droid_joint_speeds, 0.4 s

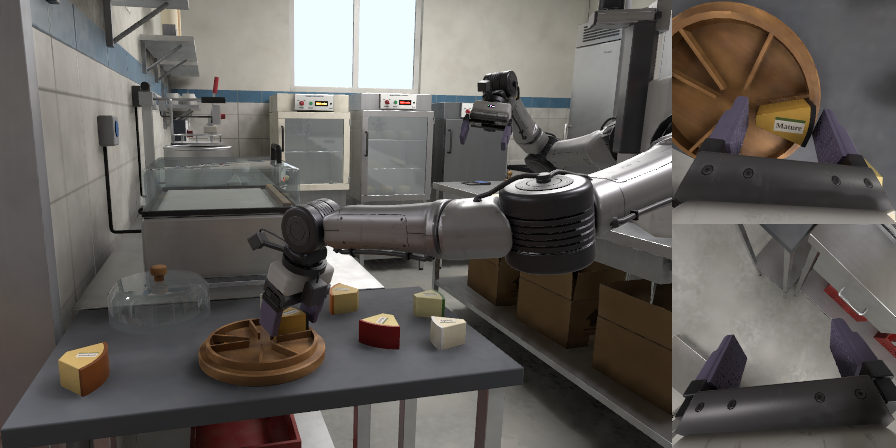R joints 56 67 -22 130 -69 91 -20, 375 -273 1206, 20 54 -82, 98 -17 12, 94. L joints 72 49 -78 70 -97 64 -11, 663 379 934, 30 -18 -94, -51 -86 0, 72. Torso joints 356. Base. Camera 376 1124 1249, 27 -94 -20, -96 -27 1

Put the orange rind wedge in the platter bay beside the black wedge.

[0.00, 0.00, 0.00, 0.00, 0.00, 0.00, 0.00, 0.00, 0.11, 0.04, 0.03, 0.09, 0.02, 0.14, 0.04, 0.23, 0.000, 0.000, 0.000, 0.000]
